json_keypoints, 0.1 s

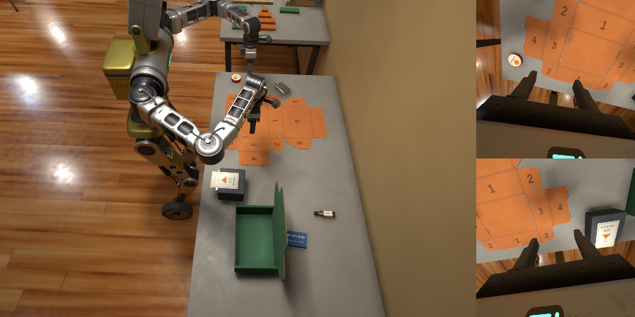R 432 -170 229, 0 -1 -100, -1 -100 1, 70. L 435 180 230, 0 1 -100, 0 -100 -1, 71. Base. Camera 348 -908 1117, 2 54 -84, 100 -2 1
{"right": {"points": [431.7, -168.7, 349.3, 432.0, -125.4, 228.8, 431.1, -214.9, 229.9]}, "left": {"points": [435.2, 179.1, 349.8, 434.4, 134.8, 229.3, 434.8, 226.0, 230.3]}, "base": [0.0, 0.0, 0.000]}

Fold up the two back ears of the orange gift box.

{"right": {"points": [464.5, -165.4, 302.3, 465.2, -145.2, 181.4, 464.3, -194.7, 183.3]}, "left": {"points": [471.7, 192.0, 302.7, 471.5, 171.0, 181.8, 472.2, 222.2, 183.8]}, "base": [0.2, 0.0, 0.000]}
